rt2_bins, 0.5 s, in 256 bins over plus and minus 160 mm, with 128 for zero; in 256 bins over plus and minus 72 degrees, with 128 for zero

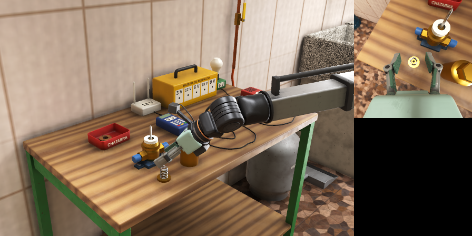R 614 801 75, 66 29 -69, 39 -92 -1, 60. Camera -34 1407 602, 64 -64 -42, -70 -71 2

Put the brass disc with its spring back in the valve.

0 128 127 88 128 128 128 96
